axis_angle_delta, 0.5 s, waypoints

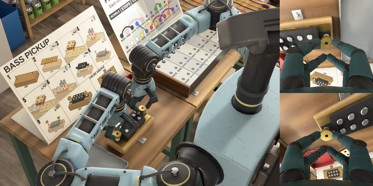R 410 -84 74, 7 -4 -100, 41 91 0, 21, tips 19 -18 131, 19 19 131, -19 7 128, -19 -7 128. L 411 58 75, 10 -1 -99, 12 99 0, 20, tips 18 18 130, 19 -18 131, -19 -6 127, -19 7 127. Base. Camera -73 584 1016, 40 -55 -73, -80 -60 1

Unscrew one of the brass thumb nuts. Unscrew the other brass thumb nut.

right position: -1.5 -1.0 -0.1; rotation: 0.02 0.01 -1.00 62.5; gripper: 3.1; thumb: 0.0 -0.6 -0.1; index: 0.0 0.4 -0.1; middle: 0.0 1.4 0.3; ring: 0.0 -1.4 0.3
left position: -1.1 -1.4 0.0; rotation: -0.02 -0.03 -1.00 62.5; gripper: 2.8; thumb: 0.0 0.4 0.0; index: 0.0 -0.4 0.0; middle: 0.0 -1.1 0.1; ring: 0.0 1.0 0.1
base: 0.0 0.0 0.0
